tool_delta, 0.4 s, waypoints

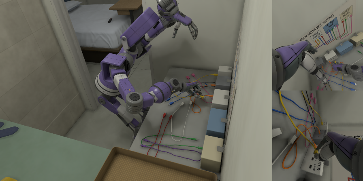R 281 928 1030, 66 64 -40, 54 -3 84, 2, tips 13 36 124, 16 60 125, 7 45 63, -10 44 56. L 193 534 1106, 0 100 0, -92 0 38, 96, tips 15 12 123, 21 -106 124, 4 -106 125, -13 -107 122. Base. Camera 1015, -9 62 78, 99 15 0

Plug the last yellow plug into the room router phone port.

R506530536485501487498t503519493i503482493m500500500r500500500 L500500500 B500500500
